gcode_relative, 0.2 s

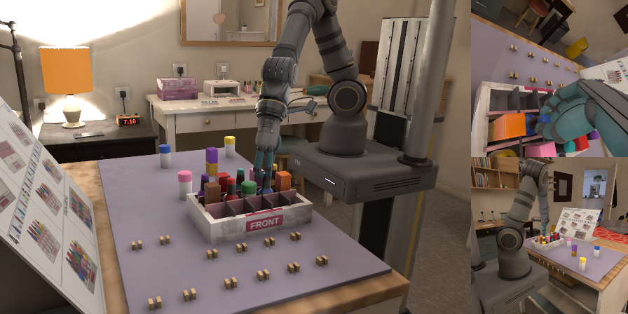R 417 210 101, -3 -7 -100, 69 72 -7, 9, tips 12 28 104, 19 50 103, 3 49 101. Base. Camera 767 843 377, -38 -87 -32, -92 40 2

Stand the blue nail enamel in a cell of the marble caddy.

G91 G1 X0.0 Y0.0 Z0.0 A0.0 B0.0 C0.0 S12.5
M100 (thumb) -0.5 -9.1 1.6
M100 (index) -0.4 3.9 1.1
M100 (middle) 0.2 3.9 0.7
